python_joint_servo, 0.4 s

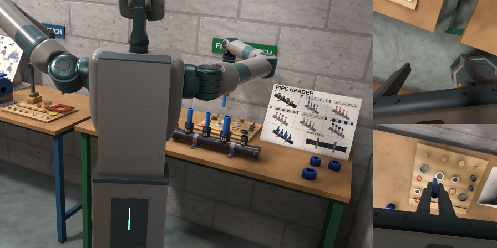R joints 92 47 -86 69 -91 95 -133, 718 -436 178, 1 -1 -100, -42 -91 0, 15. L joints -41 131 21 102 118 -60 26, 569 448 179, 0 0 -100, 0 -100 0, 128. Torso joints 678. Base. Camera -1213 -61 717, 93 -9 -35, -6 -99 8
right.servo_j([1.607, 0.816, -1.501, 1.200, -1.596, 1.656, -2.321])
right.gripper.move(0.015)
left.servo_j([-0.707, 2.292, 0.360, 1.775, 2.064, -1.045, 0.454])
left.gripper.move(0.128)
torso.move(0.678)
base.move(0.000, 0.000, 0.000)

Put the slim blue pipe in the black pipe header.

right.servo_j([1.626, 1.076, -1.464, 1.653, -1.533, 1.719, -2.123])
right.gripper.move(0.000)
left.servo_j([-0.709, 2.293, 0.361, 1.774, 2.063, -1.044, 0.454])
